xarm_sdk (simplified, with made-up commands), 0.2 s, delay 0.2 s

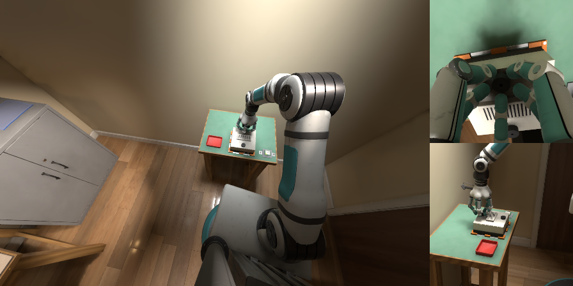R 589 195 88, 0 0 -100, -83 -56 0, 32, tips 0 -24 147, 23 -7 147, 14 19 146, -14 19 146, -23 -7 147. Camera 7 209 834, 48 16 -86, 31 -95 0
arm.set_servo_cartesian([589.2, 194.8, 87.9, -179.9, -0.3, -56.1])
arm.set_gripper_position(172)
arm.move_thumb(0.0, -24.0, 146.8)
arm.move_index(22.9, -7.2, 146.9)
arm.move_middle(14.3, 19.3, 146.2)
arm.move_ring(-14.4, 19.3, 146.2)
arm.move_little(-22.7, -7.2, 146.9)

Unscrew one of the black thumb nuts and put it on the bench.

arm.set_servo_cartesian([589.4, 194.9, 79.7, -179.9, -0.3, -56.1])
arm.move_index(22.5, -7.1, 147.1)
arm.move_middle(14.5, 19.4, 146.2)
arm.move_ring(-14.5, 19.3, 146.2)
arm.move_little(-22.5, -7.2, 147.1)
